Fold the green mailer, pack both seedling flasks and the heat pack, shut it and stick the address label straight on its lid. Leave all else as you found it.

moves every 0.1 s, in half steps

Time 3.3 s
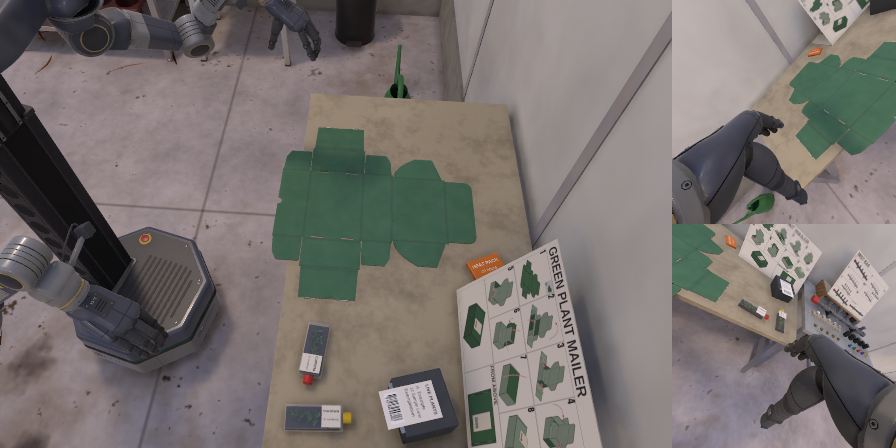C556 R407721338500600500595500469096t515488623i521606624m504606625r487607622l472604602e326722344 L474703521500600500405500531096t515512623i521394624m504394625r487393622l472396602e404711546

R497498499 L497498499
B503501503
R498500501 B512504509
B524507518
B534511526
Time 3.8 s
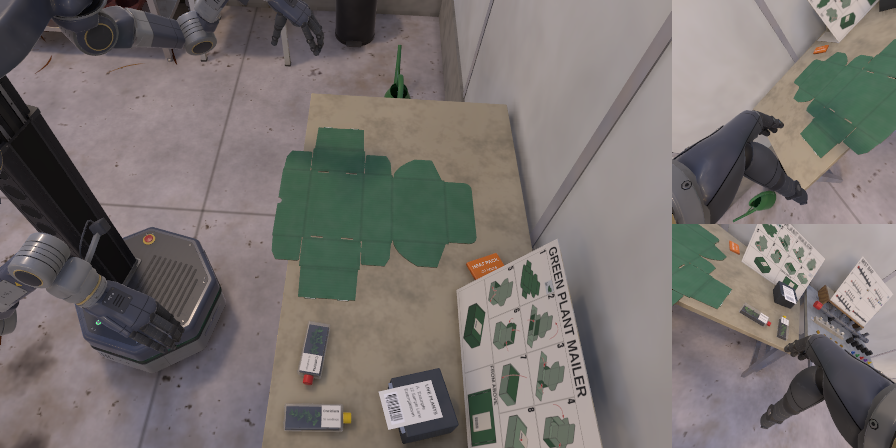C556 R418720341500600500596500472096t515488623i521606624m504606625r487607622l472604602e334722344 L477702527500600500404500528096t515512623i521394624m504394625r487393622l472396602e407711548

B542514533
B548516537
B551517540
B549517539
B545515536
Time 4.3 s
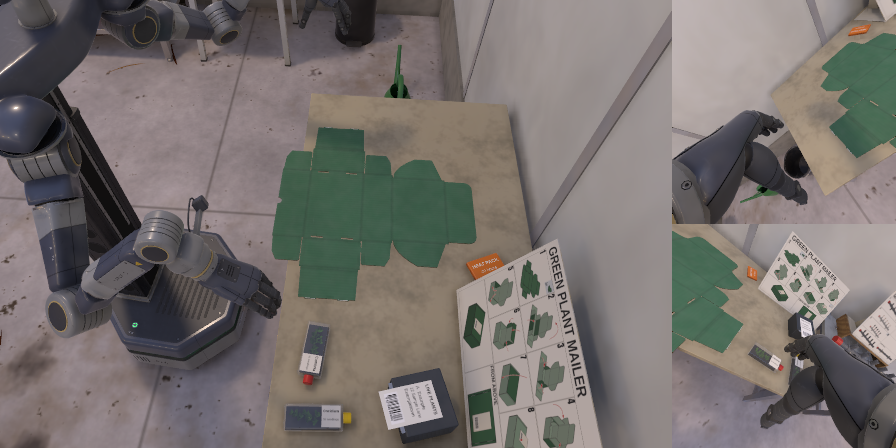C556 R459721356499600500599501485096t515488623i521606624m504606625r487607622l472604602e377722348 L494703547500600500401500515096t515512623i521394624m504394625r487393622l472396602e420711561

B540513531
L493496500 B531510525
B520506516
B509502507
hold
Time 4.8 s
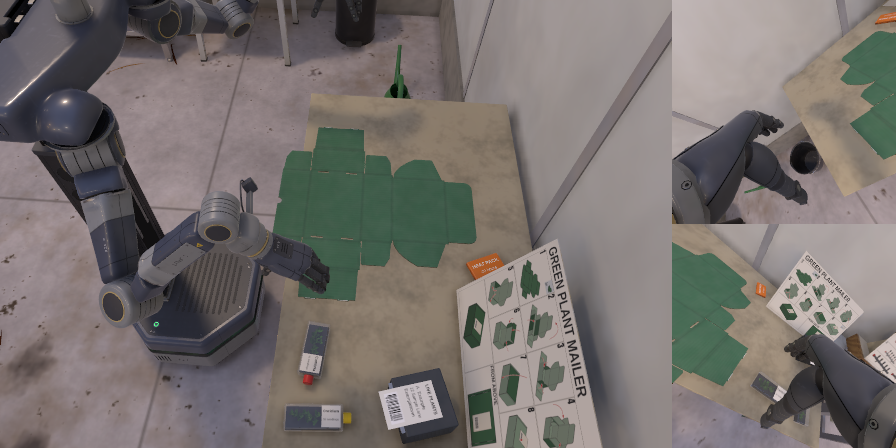C556 R481721367499600500600501493096t515488623i521606624m504606625r487607622l472604602e400722353 L501704561500600500400500507096t515512623i521394624m504394625r487393622l472396602e426711568

hold
hold
hold
hold
hold
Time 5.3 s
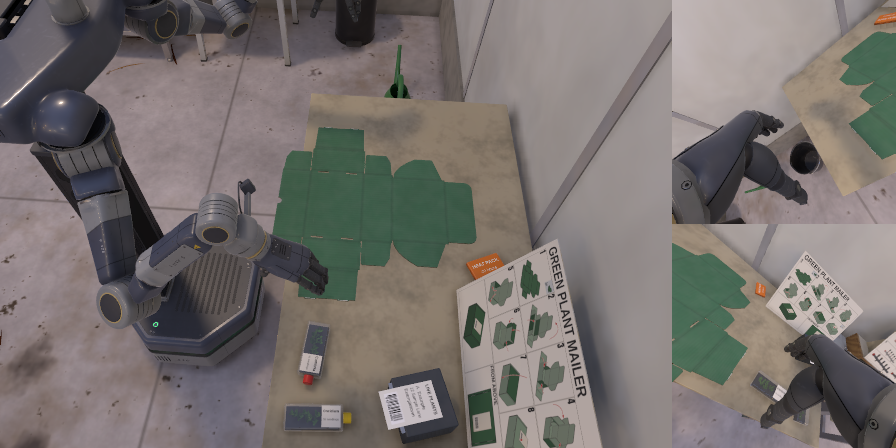C556 R481721367499600500600501493096t515488623i521606624m504606625r487607622l472604602e400722353 L501703561500600500400500507096t515512623i521394624m504394625r487393622l472396602e427711568

hold
hold
R497502499 L497502499
R500516500e503516501 L500516500e502516499
R500532500e502532499 L500532500e503532501
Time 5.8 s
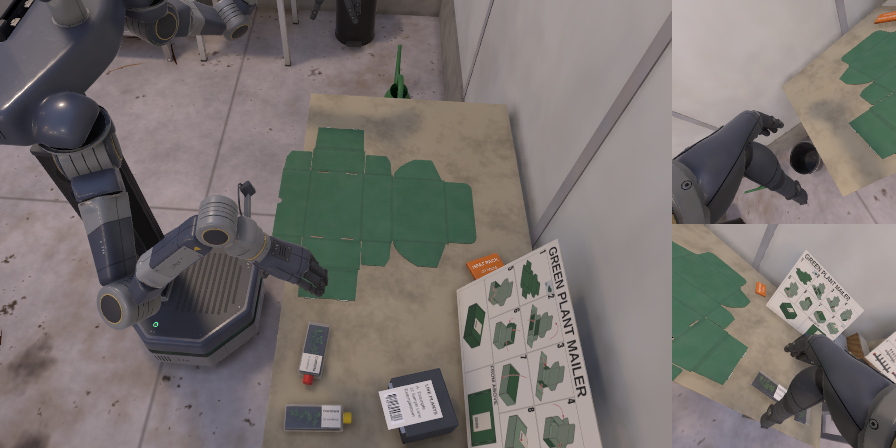C556 R481723367500600500600500493096t515488623i521606624m504606625r487607622l472604602e400724353 L501706561500600500400500507096t515512623i521394624m504394625r487393622l472396602e426713568

R498546501e500544500 L499544498e502544499
R497548499e498548504 L497548499e499548498
R497548499e498546504 L497548499e498548497
R497538499e502540499 L497540499e500540500
R497524499e508530494 L497524499e507528503
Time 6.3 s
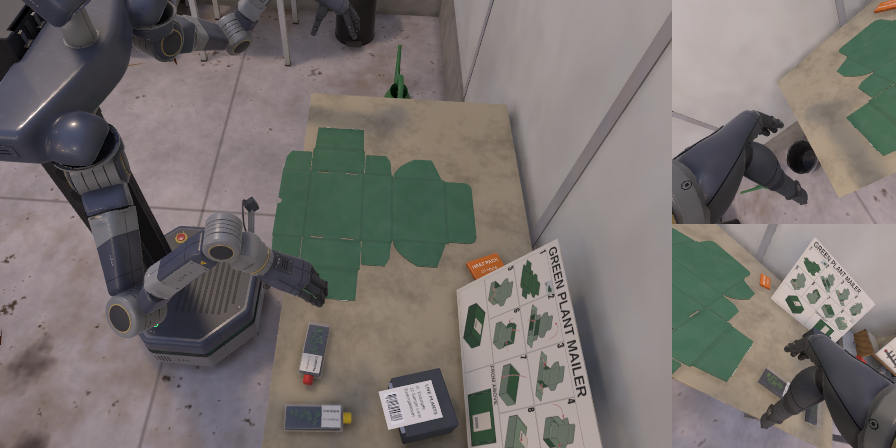C556 R481736367500600500600500493096t515488623i521606624m504606625r487607622l472604602e400736353 L501718561500600500400500507096t515512623i521394624m504394625r487393622l472396602e426725568

hold
hold
hold
hold
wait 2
Li501500500r500505501
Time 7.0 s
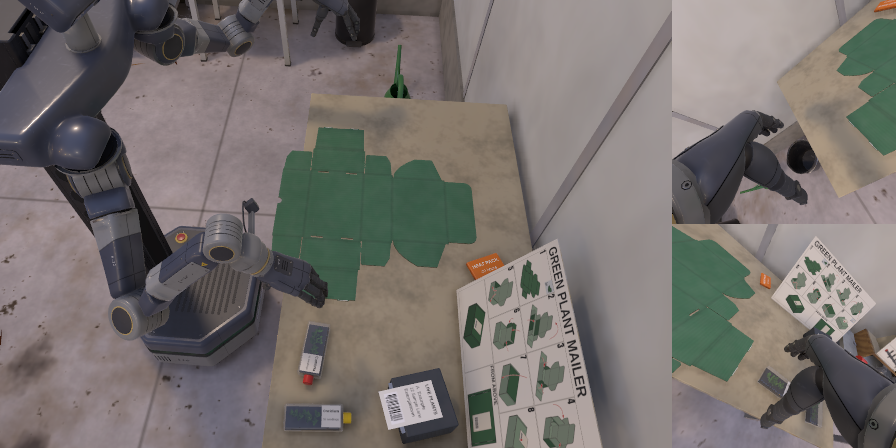C556 R481736367500600500600500493096t515488623i521606624m504606625r487607622l472604602e400738353 L501718561500600500400500507096t515512623i521394624m504394625r487393622l472396602e427726568

Lm501500500r500528499l501515506
Li502500500m502500500r501559478l505546502
Lr502557452l507562477
Lr503531449l505544453
Lr501506469l502515461
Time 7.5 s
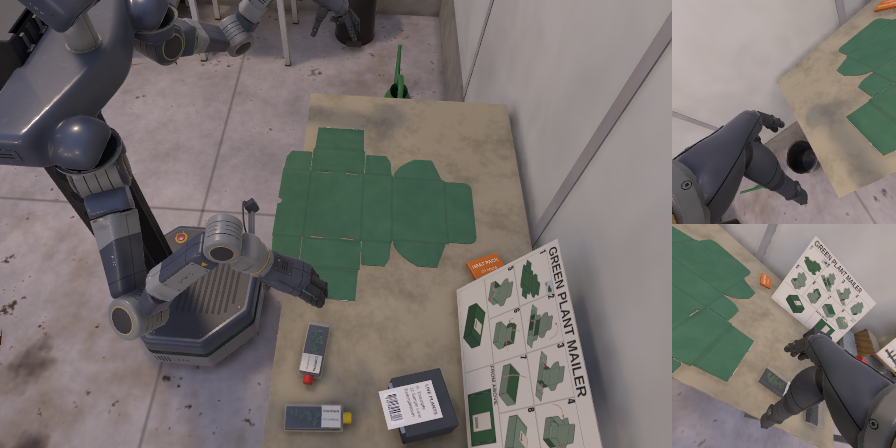C556 R481736367500600500600500493096t515488623i521606624m504606625r487607622l472604602e400738353 L501719561500600500400500507096t515512623i523395624m506394625r490460577l478461580e427726568

Ll500500480
hold
R508504512501498497500 L503506486497506495500t500494501i500510501m500507500l501500497
R534512542500492490500 L513522452492518484500t500488501i500515501m500512500
R556518568500488483500 L523536424486528473500t500488501i501513500m500512500
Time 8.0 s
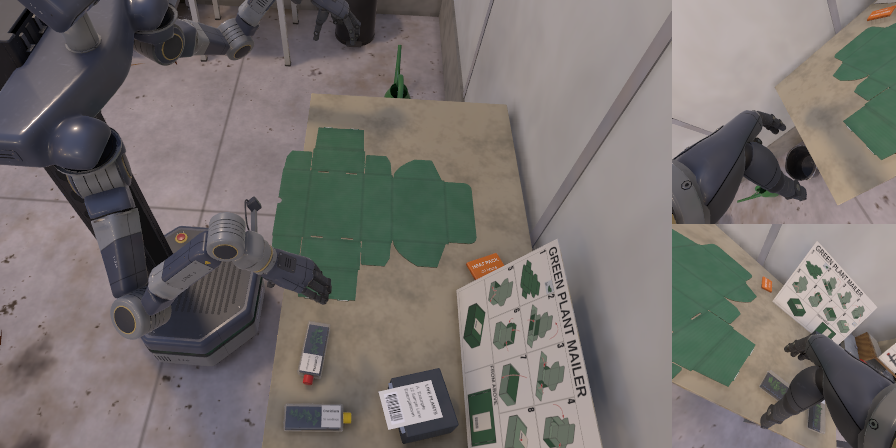C556 R484737371503600500600497495096t515488623i521606624m504606625r487607622l472604602e402739354 L502721556505600497401505513088t515506624i523405626m506401625r490460566l479461560e426730566

R565522577501486480500 L528542413486530469500t500489500i501504500m500511500
R565522577503486479500e520520530 L528542413485530467500t500495500i500503500m500505500
R563522575503488479500e519516528 L526542414483532468500i500503500m500501500
R563520575503488479500 L526542414483532468500t500491500i499507500m500504500r500500498l500500499
R565522577501486477500 L527544416483532468500t500497500i500501500m500502500r500500499l501500500
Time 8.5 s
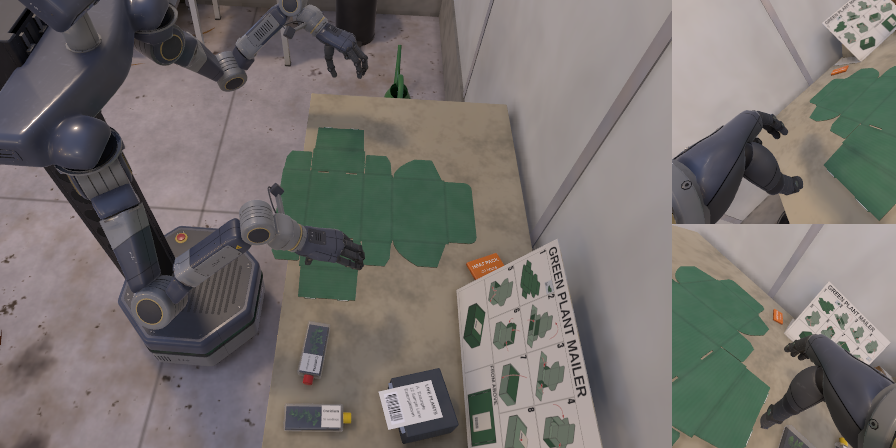C556 R503743392521598503598479507096t515488623i521606624m504606625r487607622l472604602e409744363 L511732532530593477415537538067t515494624i524414625m506411625r490460566l479461559e420748551

R565524577501486477500 L529544415484532470500t500501500i500498500
R566522576503486479500 L529544415486530469500r500500501l500500501
R557528565502488482500 L529544415485530467500t500502500
R533544541501494487500e500514522 L529544415483532468500
R512558518500498493500 L524546428486528473500
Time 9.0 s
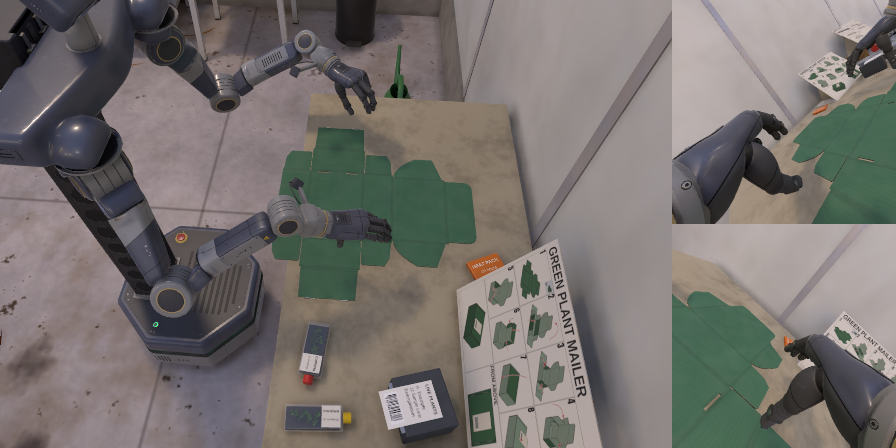C556 R519752409535593507592464518096t515488623i521606624m504606625r487607622l472604602e413747370 L520744507544576453444564552068t515495624i524412625m506412625r490460566l478461560e417755538

R502566503 L514556457493516483500
R499560498 L505564482497506492500
R497532499 L499568496498502497500e487508492
L497556499
L497530502
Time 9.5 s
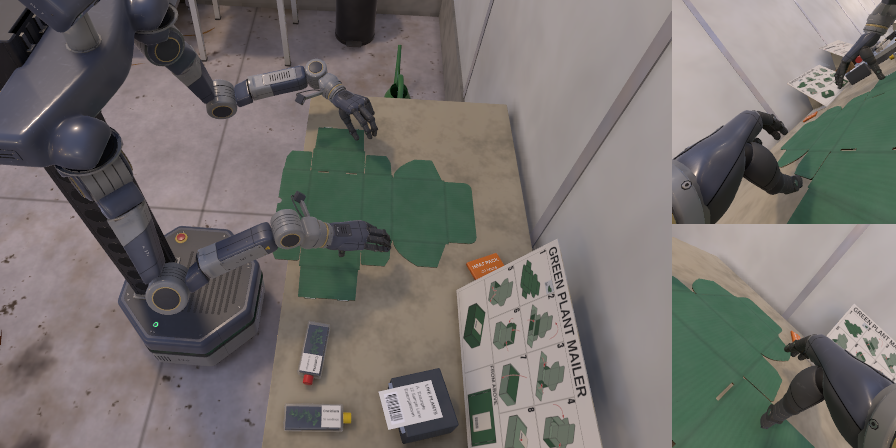C556 R520763410537593507591463518096t515488623i521606624m504606625r487607622l472604602e409751374 L523760501546571446453571553068t515495624i524412625m506412625r490460566l478461560e415758534

L497506499
hold
hold
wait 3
R497498499 L497496499
hold
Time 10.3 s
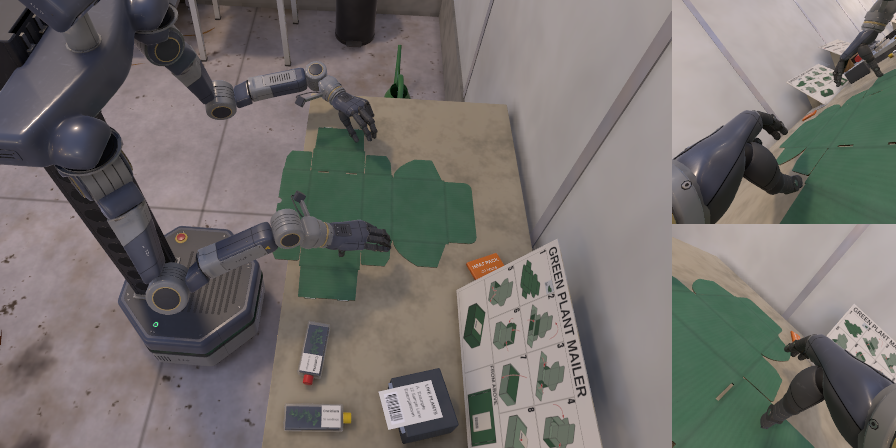C556 R520763410536593507591463518096t515488623i521606624m504606625r487607622l472604602e409751374 L522761501546571447453571553068t515495624i524412625m506412625r490460566l478461560e415758534

hold
L498500501
R498502501 L498504501
R497506499 L496506501
R496510501 L496508501
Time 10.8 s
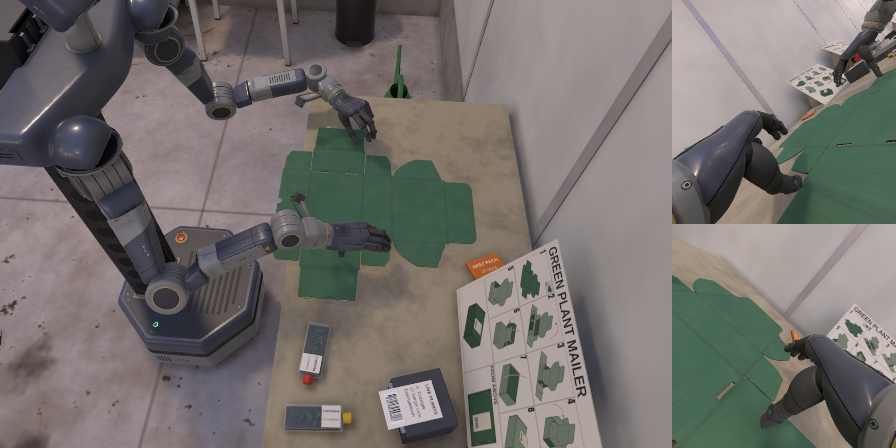C556 R520764410537593507591463518096t515488623i521606624m504606625r487607622l472604602e408752374 L522762501546571447453571553068t515495624i524412625m506412625r490460566l478461560e414758534

R497510499 L496510501
R497510499500498500500 L496512501
R497510499 L497510499
R497510499 L497510499
R498510501 L497510499
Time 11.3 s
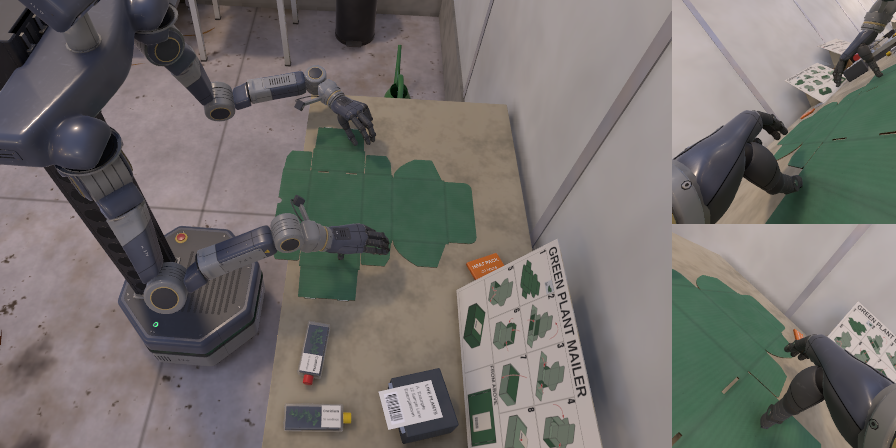C556 R519767410536593507591463519096t515488623i521606624m504606625r487607622l472604602e407753375 L522765501546571447453571553068t515495624i524412625m506412625r490460566l478461560e414758533

R498510501 L497510499500498500500
R498510501 L497510499
R497510499 L497512499
R497514499 L499516498t500502500
R500500500 L501498497t500504500
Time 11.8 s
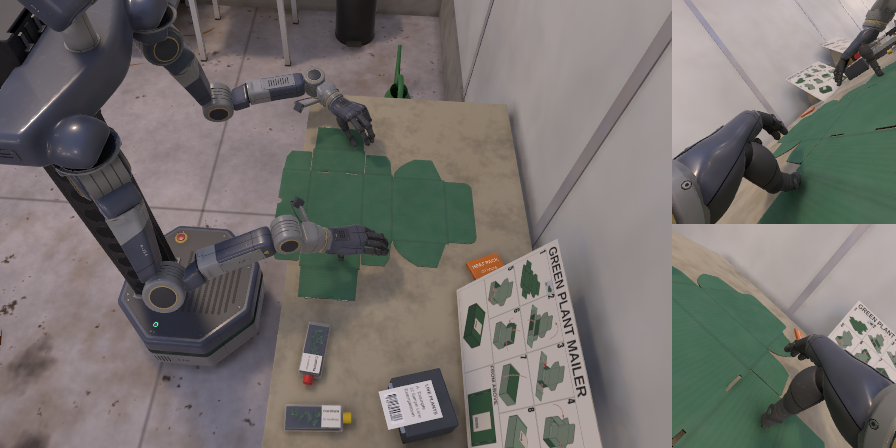C556 R519768410536593507591463519096t515489623i521606624m504606625r487607622l472604602e407753375 L521767502547571447453571553063t515490624i524412625m506412625r490460566l478461560e413759532

Lt500506500
Lt500506500
Lt500505500
hold
Lt500505500
R497502499 L497504499t500505500
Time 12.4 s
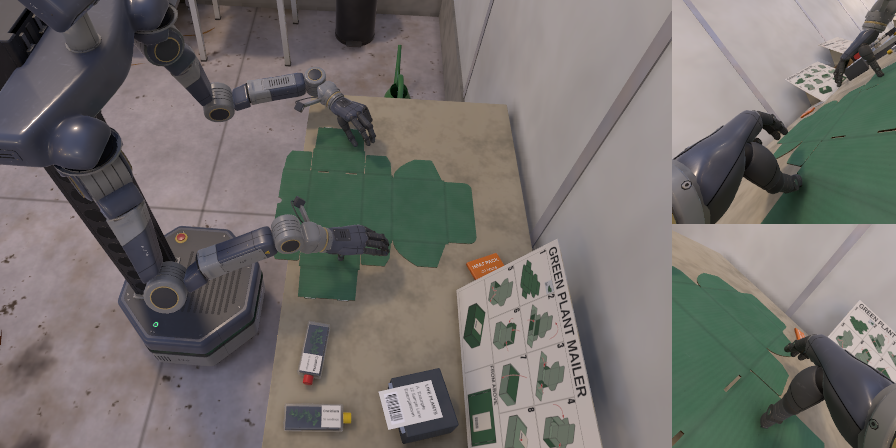C556 R520768410536593507591463518096t515488623i521606624m504606625r487607622l472604602e407753375 L522766501547571447453571553067t515493625i524412625m506412625r490460566l478461560e413759532

R497508499 L497510499t500506499
R493512500 L491516501
R474514501t500498500 L474514501
R453514503 L457510500t501510500
R436514505t501492498 L441508502t502513500
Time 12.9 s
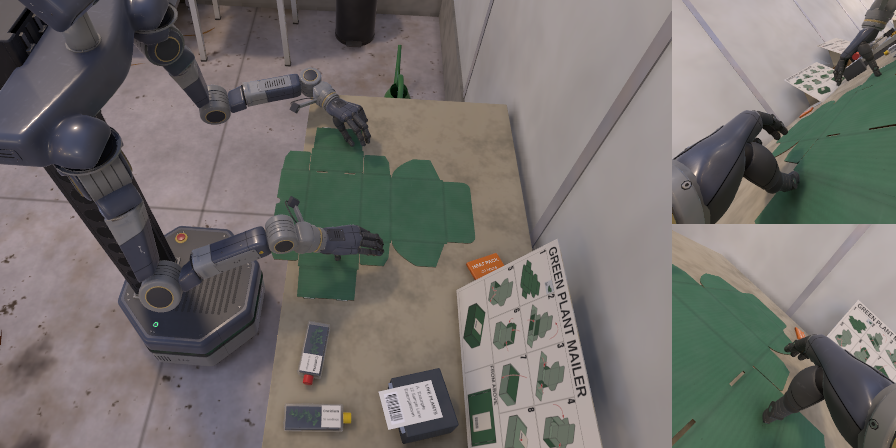C556 R515768410536593507591463518096t514493625i521606624m504606625r487607622l472604602e402755377 L517767502547570447453571553061t513488624i524412625m506412625r490460566l478461560e409760530

R431514506t502491497 L433508502t503515500
R436514505t503491497 L439508503t503516499
R448512506t503492498 L452508501t504517499
R472512505 L476510500t504518499
Rt503494498 L492510498t504518499
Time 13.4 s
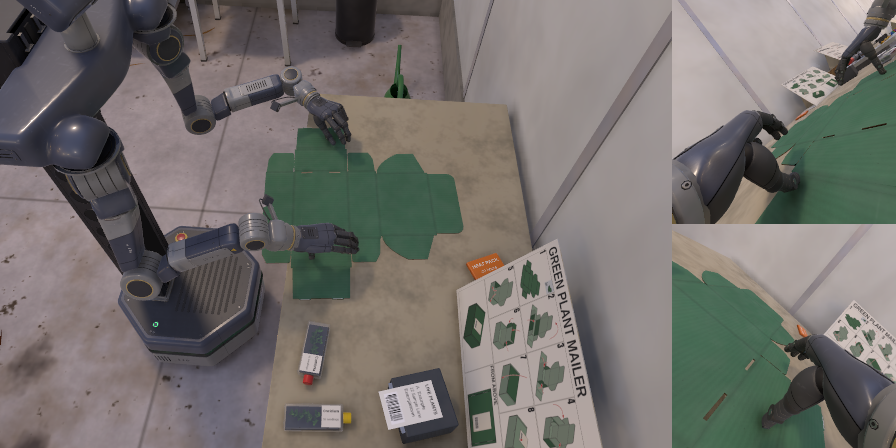C556 R500768411536593507591463518096t513489623i521606624m504606625r487607622l472604602e389761387 L504767503548570447453571553063t513489624i524412625m506412625r490460566l478461560e399763524

Rt504494498 Lt505519498
Rt504493498 Lt505521498
R491512501 L493510497501502502500t505521498
R472512502501506497500t505493498 L482510495501512502500t505522498
R455514504501510497500 L477512494498516501500t505521497
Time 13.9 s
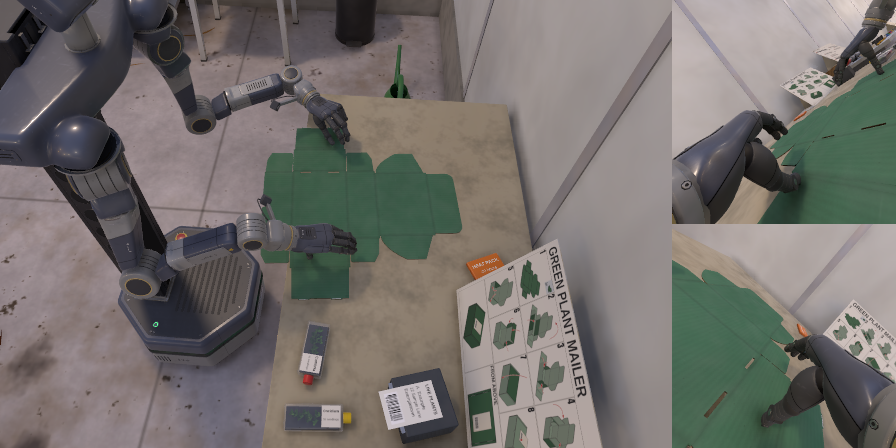C556 R498768411536593506591463517096t515489623i521606624m504606625r487607622l472604602e386762391 L503767503546571446455571555064t514491625i524412625m506412625r490460566l478461560e400763524

R450514505501510497500 L483512497498512501500t506521497
R458514502502510499500
R479512502 Lt506519497
R494512502t504491497
Lt505517497
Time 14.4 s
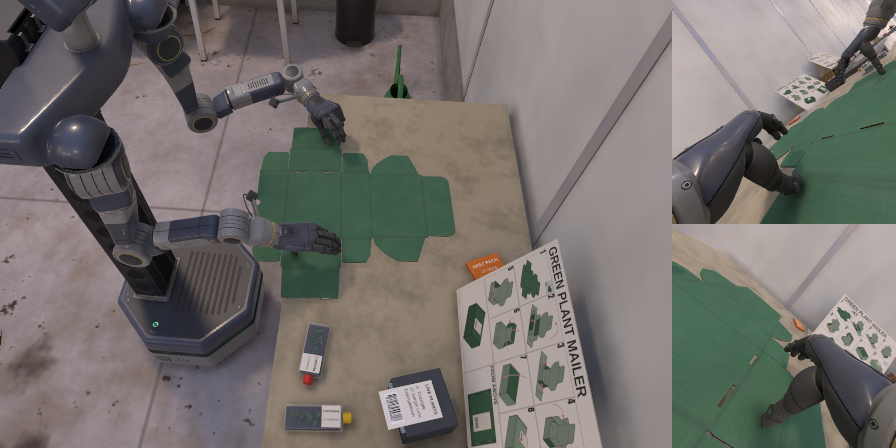C556 R490769411536593505592463511096t515489623i521606624m504606625r487607622l472604602e378764410 L501767503543571444458571557066t516493624i524412625m506412625r490460566l478461560e400763525

Lt506514497
R497512502501502497500e491496550 L497512495t506513497
R481512504501508497500t503490497e481486603 L500512493498506501500
R471512503501510497500e474478622 L500510493498512501500
R481512504t504490496 Lt504513499
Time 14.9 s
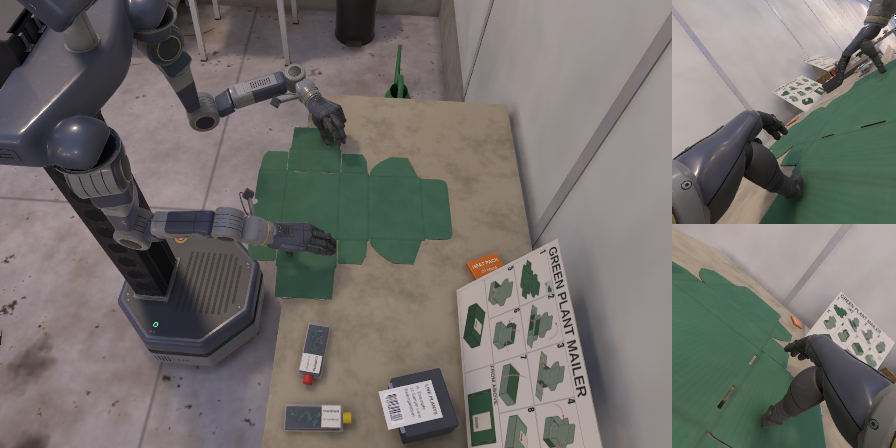C556 R486768411537593503593463507096t514488623i521606624m504606625r487607622l472604602e376763424 L501767502540571442461571559066t518493621i524412625m506412625r490460566l478461560e402763527

R494514502499502498500
L498508494t501513499
Rt504494498 Lt500512499
R502504503502500499500 L502506496499504498500t497507502i500501500
R501486509501494502500 L515492497494510492500t497498503i500503500m500503500r500500499l501500499
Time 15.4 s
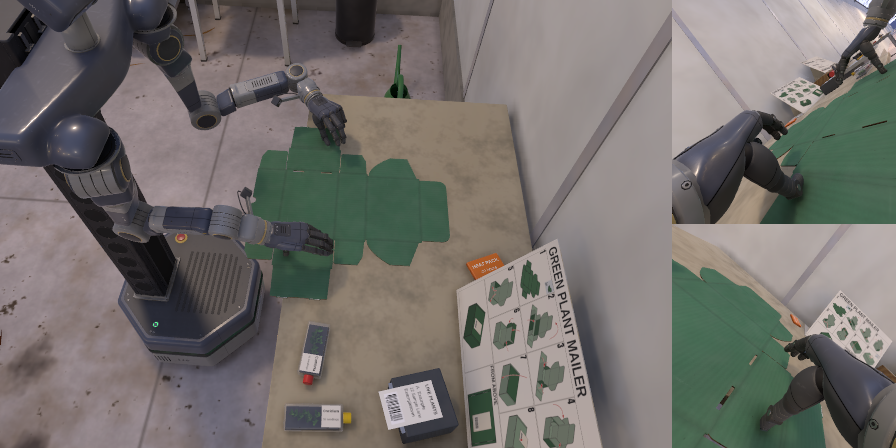C556 R485769412536593502593464506096t516484622i521606624m504606625r487607622l472604602e375762425 L502767502539571441462571559067t519494622i524412625m506412625r490460566l478461560e403762528

R502470518499488503500t503496499 L529484497490516485500t496490503i500507500m500507499r500500497l501500497
R499474527498480508500t498504501 L540488499488522479500t498482500i499509500m500509499
R494490533496474515500t497507502e539498338 L540496502489526476500t499502500i500497500m501497500r500500501l500500501
R492496534495472518500t497506502e553482365 L537500501489526476500t499509500l500500502
R494492538497472517500e563476397 L533504495490526478500
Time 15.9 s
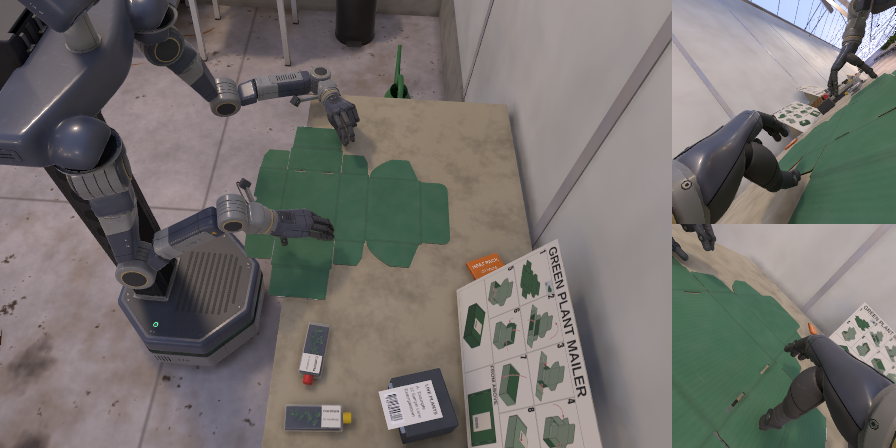C556 R484765419525597506593475525096t516486622i521606624m504606625r487607622l472604602e384763392 L512765501537557427487581557060t515490625i523414625m507414625r490460565l479461559e420755536

R496494537497474517500e566472419 L527506486494528480500m500498500
R496496537497474517500e567468435 L522508483496530481500
R496494544496468519500 L514504485498522487500
R493494553494460523500 L504500492
R491500569495466521500
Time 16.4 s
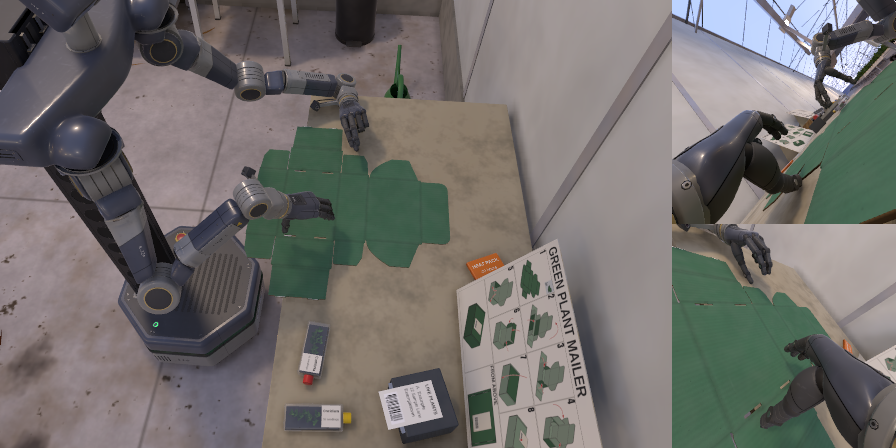C556 R483763431504600505585493553096t515488623i521606624m504606625r487607622l472604602e405753374 L517766497528549418510584554066t515493625i524413625m507413625r490460566l479461559e438743538

R487512584498482511500 L497500502500500500500
R484526591 L497500502
R485532585
R488536561
R494542533e492510513
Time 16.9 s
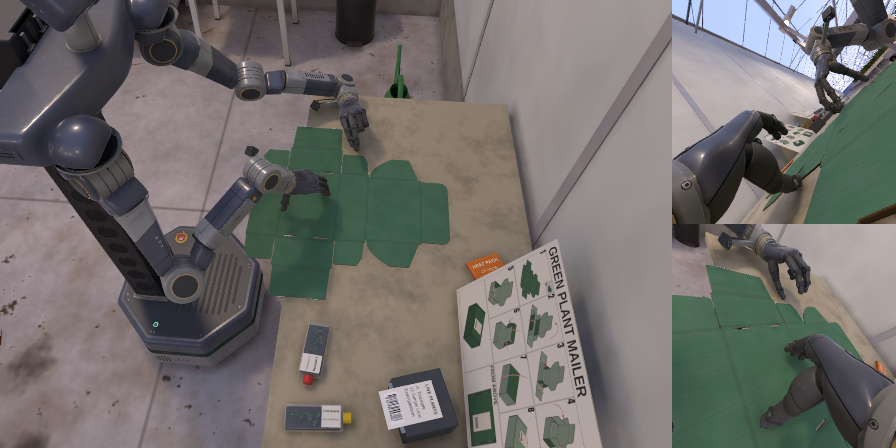C556 R480770453499600504580499560096t515488623i521606624m504606625r487607622l472604602e414752381 L517766498528549418510584554066t515493625i524413625m507413625r490460566l479461559e438743538

R495532513502500492500
R492512503500500483500
R490502500500500478500
R490500500500498476500
R492500498502498474500
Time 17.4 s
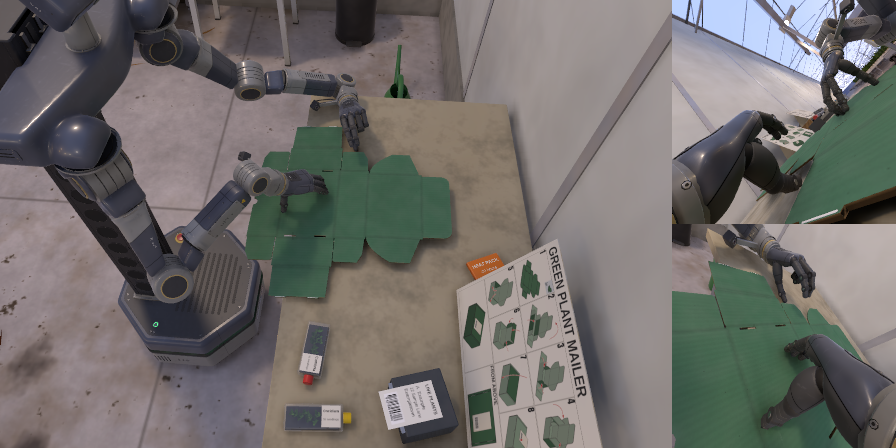C556 R479773455513599504579487560096t514488623i521606624m504607625r487607622l472604602e404757383 L517766498528549418510584554066t515493625i524413625m507413625r490460566l479461559e438743538

R492502498502500474500
R491502497500500476500
R491502497500500476500t502501500e429518527
R496500498501500480500t502500500e448510519
hold
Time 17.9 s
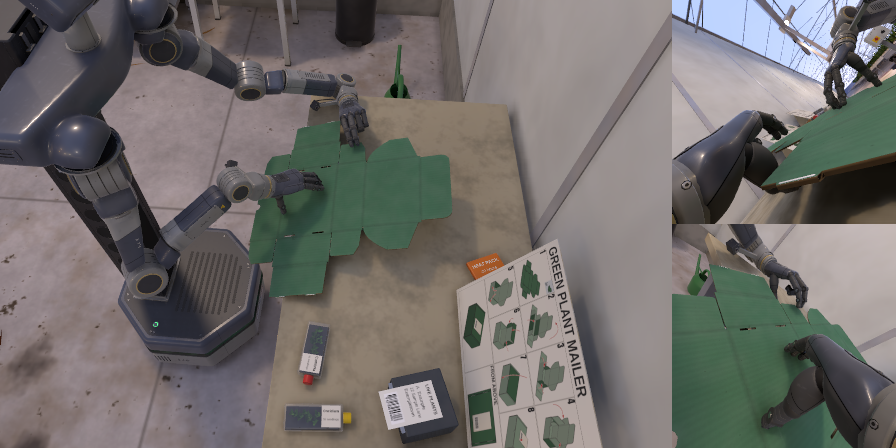C556 R478773455534594505574470560096t514488623i521606624m504607625r487607622l472604602e387762389 L517766498528549418510584554066t515493625i524413625m507413625r490460566l479461559e438743538

Rt502500500 L497498488
L495498472502502499500
Rt502502500 L495498460502504499500
Rt503502501 L492498457500506500500
Rt503503501 L493498468500504500500
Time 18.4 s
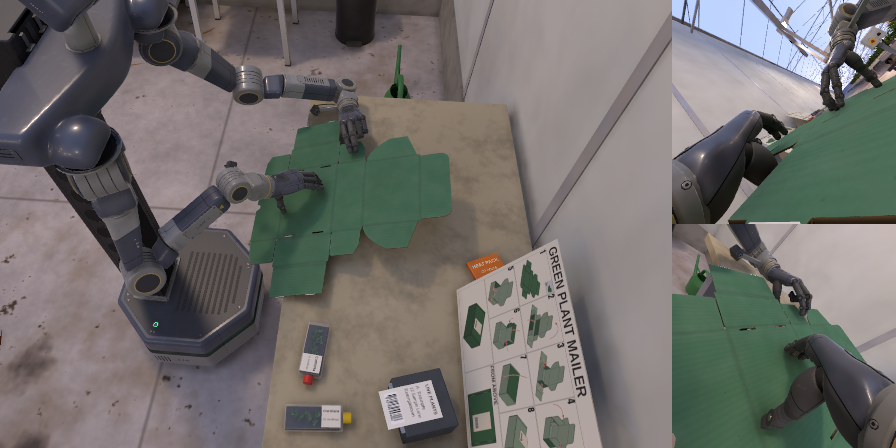C556 R478773455534594505574470560096t515487622i521606624m504607625r487607622l472604602e387762390 L516766490526550417512583554066t515493625i524413625m507413625r490460566l479461559e437745535

Rt503504501
Rt503504501 L498498497
Rt503505501
Rt503504501
hold
hold
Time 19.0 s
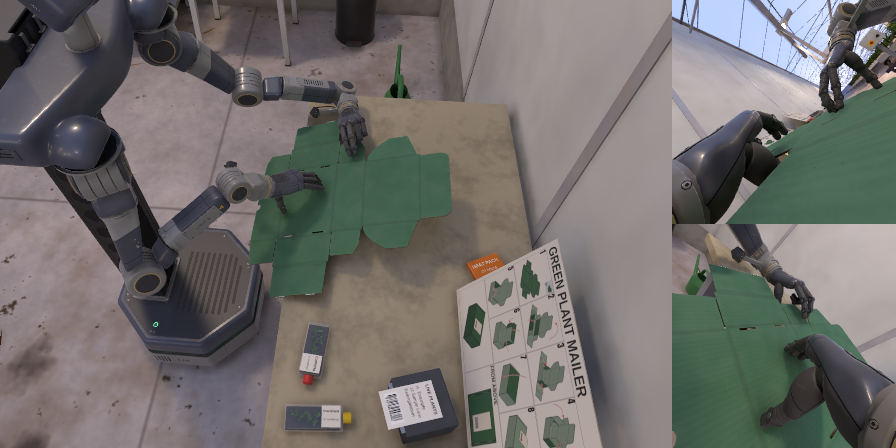C556 R478772455534594505574470560096t516489623i521606624m504607625r487607622l472604602e387762390 L515765489525550417512583554066t515493625i524413625m507413625r490460566l479461559e437745534

R504506499501500512500e527496494 L502494499501500504500t500498500i500502500m500502500
R507508500501500523500 L503490498501500509500t500495500
R510510500500500529500t502502500 L503490498502500511500t500499500
R511510498500502529500 L503490498505500511500t500494500i500504500m500504500r500500499l500500499
R511512498500502529500 L502488499505500511500t500501500i500501500m500501500r500500501l501500500
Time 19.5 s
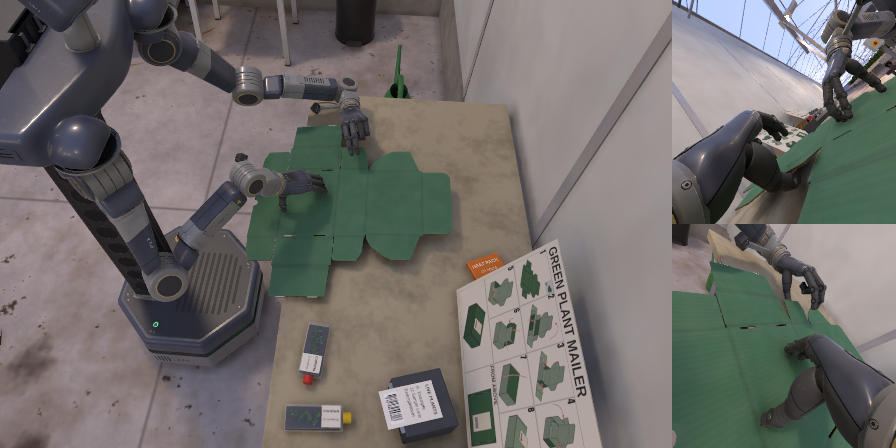C556 R479773455512599504579488560096t515489622i521606624m504607625r487607622l472604602e402758385 L516763488521554419505583556058t515489625i524416625m506416625r490460565l479461559e437745535

R509514499500502529500t502503501 L502488499502500511500m500499500
R507520500500500522500t502504501m499499501 L503490498502498511500t500503500r500500501l500500501
R504526499499500516500 L504488495505500511500i500504500m500504500e502496511
R499526498 L504488481516502516500i500505500e508492512
R498528497 L507490464527504522500t500499500i500508500m500508500
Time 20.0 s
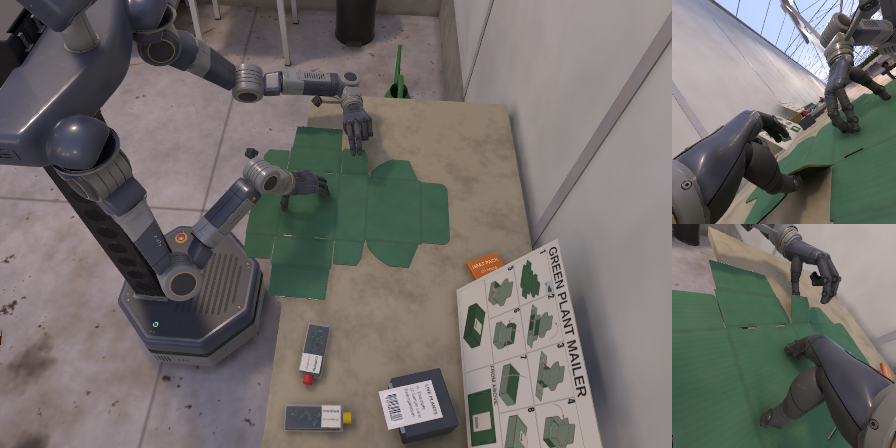C556 R480774455500600504580497560096t516489622i521606624m504606624r487607622l472604602e412754383 L517761486513564424495577563060t515494624i524420625m506419625r490460567l478461560e438744536

L503488444528504517500i500504500
Rt501504501 L500486432524502508500t501494500i500501500m499500500r500500499l501500499
Rm500501502 L496500427522500504500t501487500i500502500m500501500r500500497l501500497
L496520430521500503500t501486499m500501499
Rm499502502 L497538439514500503500t500496500i500499500m500499500r500500497l500500497
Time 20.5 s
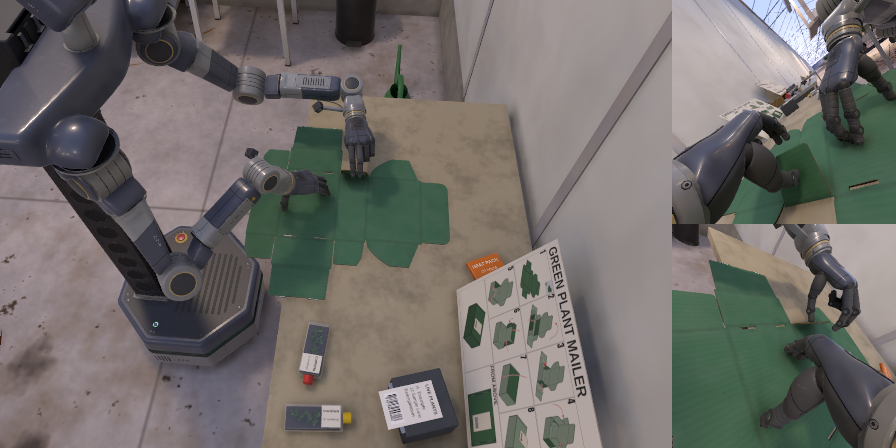C556 R480774455501600504580497560096t516488622i521606624m504605625r487607622l472604602e412754383 L516763469507580440491560579046t515485624i524424625m506423625r490460564l479461557e439743533

Rm499502502 L497542456508500502500t500493499i500505499m500505499r500500497
L500514493516498501500t501493499i500506499m500506499l500499498
Rm499503502 L504478527528498502500t501492499i500506499m500507499r500499498l500499498
Rt500504501 L505470547538500503500t501493500i500506500m500506500r500499498e521464539
Rm499503501 L506486552545504506500t500493500i499505500m500505500r500499498l500499499
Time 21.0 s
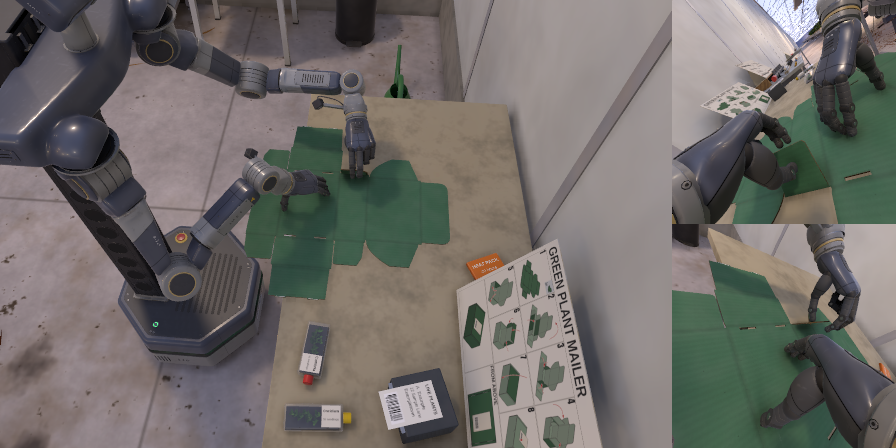C556 R480774455501600504580496560096t516489622i521606624m504605626r487607622l472604602e412754383 L516763473505592461490539592028t516475623i524432625m506431624r490459560l478460554e442740536

L500500546544516504500t500492499i499506500m500506500l500499499
L494508533537526501500t500493499i500505500m500505500r500499498l500499499
Rt500504501m499504501 L494506519523520501500t499502501i501500501m500500501r500501507l501502506
Lt499502502i501502501m500502502
L501500502t499501501i500503500m500503501
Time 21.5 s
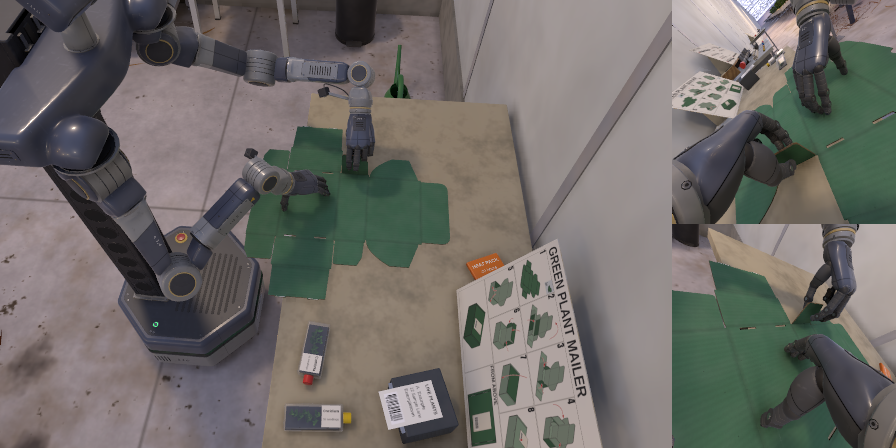C556 R480774455501600504580497560096t516489623i521606624m504605626r487607622l472604602e412754383 L515764480500599483503517598020t515472624i524437626m506436626r490460566l479461559e449731538

Lt500497500i500505500m500505500
Lt500495500i500505500m500506500
Rm499505500 Li500504500m500505500
Lt500496500i500505500m500505500
R501528497 Lt500496500i500505500m500505500
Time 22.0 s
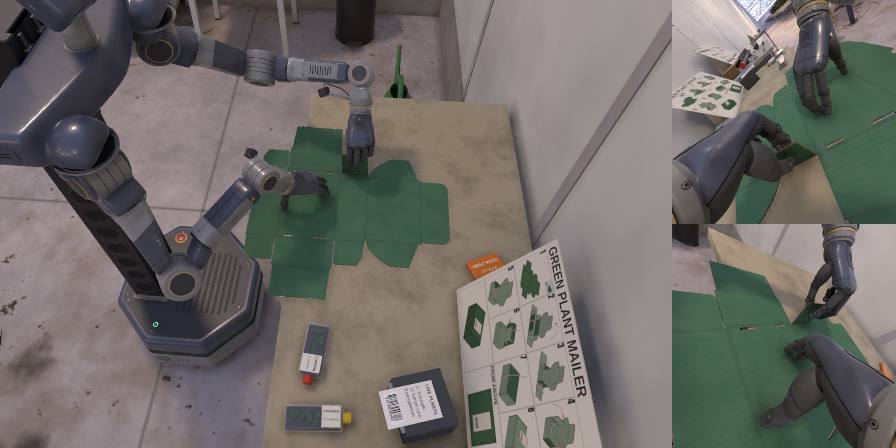C556 R480774455501600504580497560096t516489623i521606624m504606625r487607622l472604602e412754383 L515764480500598483502517598006t515466624i524445626m506445625r490460566l479461560e449731538

Lt500496500i500505500m500505500
Lt500496500i500504500m500504500
Rm499506501 Lt500499500i500501500m500501500
Rt499503501 Lt501492497i499504498m500504497r500500498l500500499
Lt501484494i498507496m499507495r500500497l500500497
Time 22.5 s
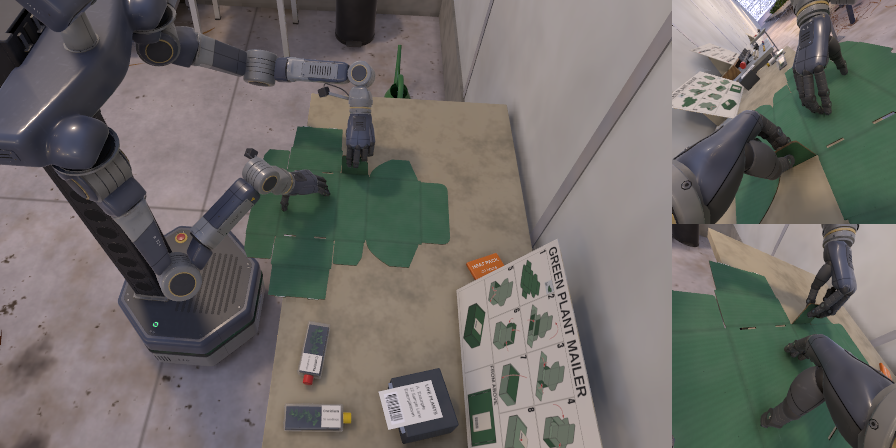C556 R480774455501600504580497560096t515489623i521606624m504605626r487607622l472604602e412754383 L515764480500598483502517598000t515463624i524449625m506448625r490460565l479461559e449731538

Rm499506500 Lt502481492i498508496m499509495r500500497l501500497
Rt499503500m499507500 Lt502482493r500500497
Li498508497r500500497l501499497
Lm499509495r500500497
Lr500500497l500500498
Rm499507500 Lr500500497l500500498
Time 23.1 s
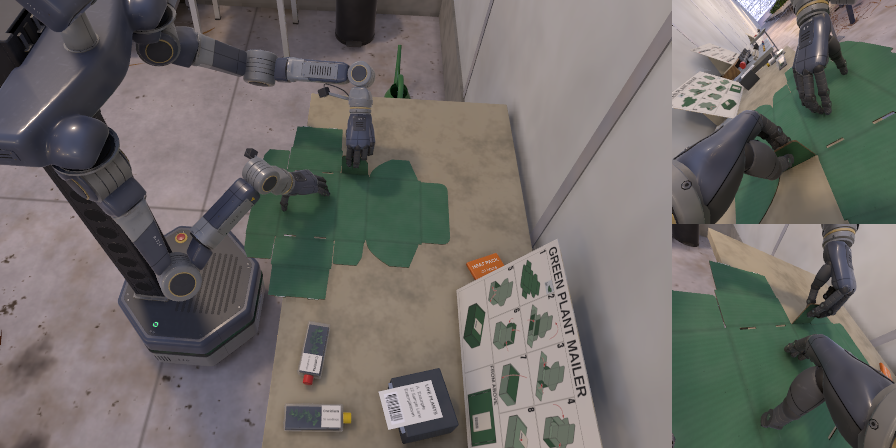C556 R480774455501600504580497560096t515489622i521606624m504606625r487607622l472604602e412754383 L515764480500598483503517598000t515462624i524449625m505448625r490460560l479460554e449731538

hold
L503502501
Lr499499498l500499499
hold
Rm500507500 L503502501
Lr500498499l500499499
hold
Rm500508500
L497498502499500496500
